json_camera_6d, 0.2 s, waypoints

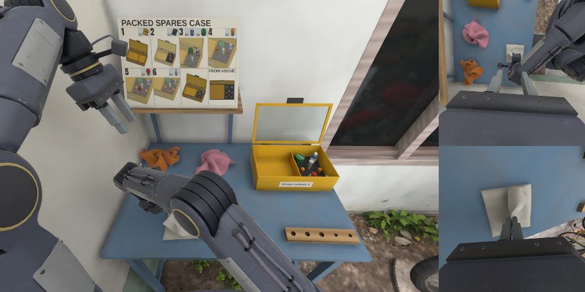R -165 240 674, 42 67 61, 91 -33 -26, 3. L -225 -57 448, 30 72 63, 0 66 -75, 40. Base. Head 0 41. Camera 696, 0 -75 -66
{"right": {"position": [-0.165, 0.240, 0.674], "rotation": [-0.029, -0.664, 0.747, 0.907, -0.332, -0.260], "gripper": 0.003}, "left": {"position": [-0.225, -0.057, 0.448], "rotation": [0.955, -0.220, -0.197, -0.002, 0.662, -0.749], "gripper": 0.040}, "base": [0.000, 0.000, 0.000], "head": [0.001, 0.722]}

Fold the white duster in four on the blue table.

{"right": {"position": [-0.169, 0.248, 0.680], "rotation": [-0.030, -0.667, 0.744, 0.899, -0.343, -0.272], "gripper": 0.000}, "left": {"position": [-0.225, -0.057, 0.448], "rotation": [0.955, -0.218, -0.199, -0.005, 0.662, -0.750], "gripper": 0.040}, "base": [0.000, 0.000, 0.000], "head": [0.001, 0.722]}
